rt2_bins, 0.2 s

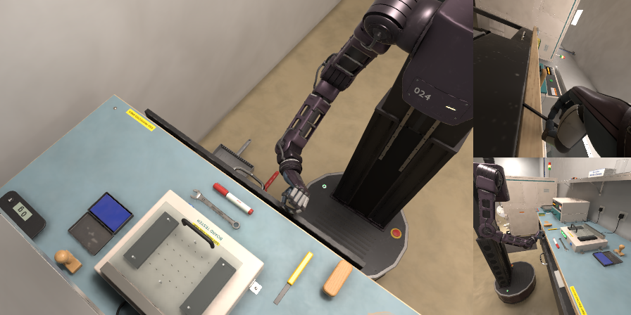R 390 -148 909, 96 14 -24, 0 87 50, 0, tips 15 29 90, 17 42 91, 5 37 56, -8 35 50, -18 34 46. Camera 752 -8 1867, -37 -33 -87, -63 78 -2

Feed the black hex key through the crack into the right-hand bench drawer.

0 128 128 113 128 128 128 255 128 128 128 128 128 128 128 128 128 128 128 128 128 128 128
